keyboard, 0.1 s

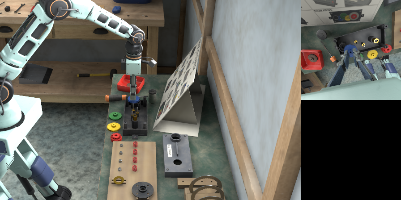R -51 946 1446, -1 100 0, 1 0 -100, 15. Base. Camera 1051, 1 56 83, 100 -3 0

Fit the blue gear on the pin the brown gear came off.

> f2 x15
